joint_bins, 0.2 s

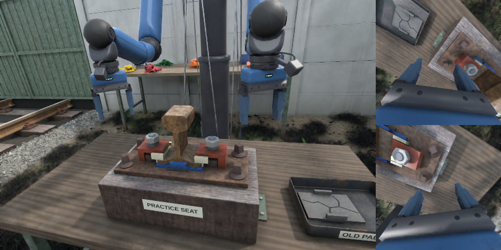R joints -2 19 89 0 -109 147, 548 -196 277, 0 0 -100, 58 -82 0, 80. L joints 1 18 91 0 -109 -155, 541 222 277, 0 0 -100, 44 -90 0, 80. Torso joints 820. Base. Camera 1072 192 486, -87 -27 -40, -27 96 -7

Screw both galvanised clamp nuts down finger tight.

done
